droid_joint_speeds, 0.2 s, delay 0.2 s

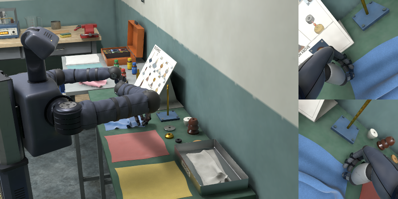R joints 89 11 -99 94 56 -90 110, 547 19 15, -3 6 -100, 92 -39 -5, 6, tips 15 35 125, 24 56 125, 7 55 124, -10 40 66, -21 39 60. L joints 72 46 -73 88 69 -61 19, 629 210 15, -7 -1 -100, -92 39 6, 6, tips 15 -35 125, 24 -56 125, 6 -56 125, -10 -40 66, -21 -39 59. Torso joints 618. Base. Camera -426 -1422 843, 54 76 -37, 81 -59 -2

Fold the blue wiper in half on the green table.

[-0.01, 0.03, 0.01, -0.12, -0.01, 0.08, -0.13, 0.92, 0.002, 0.007, 0.003, 0.000, 0.005, 0.003, -0.001, 0.005, 0.003, 0.000, 0.000, 0.000, 0.000, 0.000, 0.000, 0.03, -0.11, 0.01, -0.17, 0.01, 0.00, -0.07, 0.90, 0.000, 0.000, 0.000, 0.000, -0.005, 0.001, -0.001, -0.006, 0.004, 0.000, 0.000, 0.000, 0.000, 0.000, 0.000, 0.000, 0.000, 0.000, 0.00]
